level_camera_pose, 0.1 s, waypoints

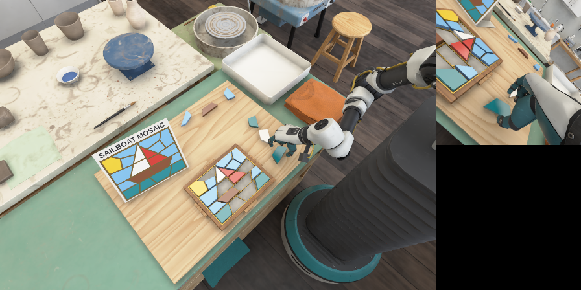R 219 859 461, -2 100 0, -82 -2 58, 36, tips 15 12 124, 15 81 125, 7 44 74, -10 40 66, -22 39 59. Base. Camera 924, -1 87 49, 100 1 0
R555715365498600500418498558036t500500500i500500500m500500500r500500500l500500500 B500500500

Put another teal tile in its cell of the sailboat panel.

R556715367499600502422498563036
